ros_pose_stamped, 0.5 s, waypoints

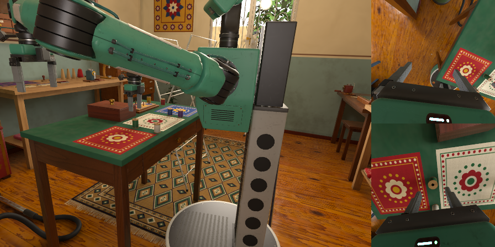R 493 -75 887, 0 0 -100, -17 -99 0, 62. L 620 352 1040, 0 0 -100, 0 -100 0, 110. Base. Camera 25 936 1148, 19 -94 -29, -98 -21 4
right_pose: {position: {x: 0.4935, y: -0.0748, z: 0.8871}, orientation: {x: 0.997, y: -0.083, z: 0.001, w: 0.001}}
right_gripper: {position: 0.0620}
left_pose: {position: {x: 0.6204, y: 0.3519, z: 1.0397}, orientation: {x: 1.000, y: 0.000, z: -0.001, w: 0.001}}
left_gripper: {position: 0.1100}
base: {forward: 0.0000, left: 0.0000, turn_left: 0.000}

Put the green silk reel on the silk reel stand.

right_pose: {position: {x: 0.4942, y: -0.0750, z: 0.8008}, orientation: {x: 0.996, y: -0.086, z: -0.001, w: 0.003}}
left_pose: {position: {x: 0.6202, y: 0.3519, z: 1.0398}, orientation: {x: 1.000, y: 0.000, z: -0.001, w: 0.001}}
base: {forward: -0.0001, left: 0.0000, turn_left: 0.000}
